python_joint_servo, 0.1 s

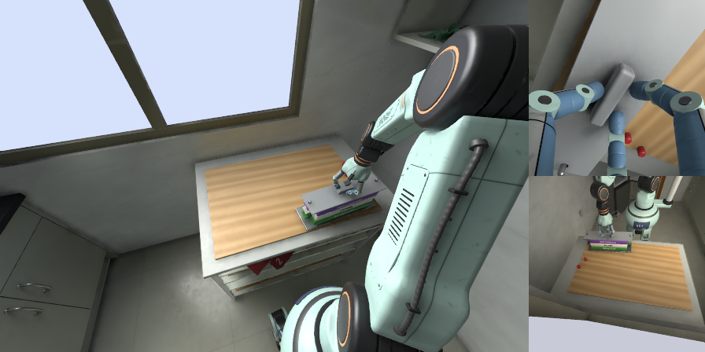R joints 37 22 114 10 40 -46, 357 -259 974, 4 4 -100, 100 1 4, 31, tips 0 -24 147, 20 12 147, -20 12 147. Torso joints 302. Base. Camera 44 185 1552, 62 -21 -76, -32 -95 0
arm.servo_j([0.648, 0.386, 1.983, 0.180, 0.694, -0.798])
arm.gripper.move(0.031)
arm.move_thumb(0.000, -0.024, 0.147)
arm.move_index(0.020, 0.012, 0.147)
arm.move_middle(-0.020, 0.012, 0.147)
torso.move(0.302)
base.move(0.000, 0.000, 0.000)

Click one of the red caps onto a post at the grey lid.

arm.servo_j([0.650, 0.361, 1.976, 0.174, 0.725, -0.792])
arm.move_middle(-0.021, 0.012, 0.147)
